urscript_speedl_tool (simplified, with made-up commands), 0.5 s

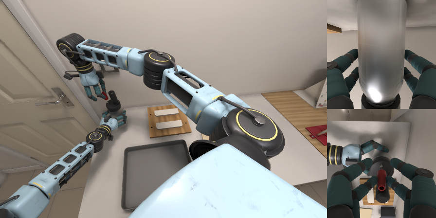R -303 389 423, 0 100 0, -18 0 98, 28, tips 19 -22 131, 19 22 131, -19 14 130, -19 -14 130. L -266 544 427, 8 35 93, -100 0 8, 71, tips 18 43 131, 19 -44 131, -19 -43 131, -19 43 131. Base. Head -47 49. Camera 640, 0 76 65, 100 0 0

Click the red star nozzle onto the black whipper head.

right: speedl(in_tool([0.002, -0.003, 0.042, 0.01, -0.02, 0.00]), a=5)
right: rq_move(192)
right: set_thumb([0.000, 0.000, 0.000])
right: set_index([0.000, 0.000, 0.000])
right: set_middle([0.000, 0.000, 0.000])
right: set_ring([0.000, 0.000, 0.000])
left: speedl(in_tool([0.000, 0.000, 0.000, 0.00, 0.00, 0.00]), a=5)
left: rq_move(127)
left: set_thumb([0.000, 0.000, 0.000])
left: set_index([0.000, 0.000, 0.000])
left: set_middle([0.000, 0.000, 0.000])
left: set_ring([0.000, 0.000, 0.000])
set_base([0.000, 0.000, 0.000])
set_head([0.00, 0.00])
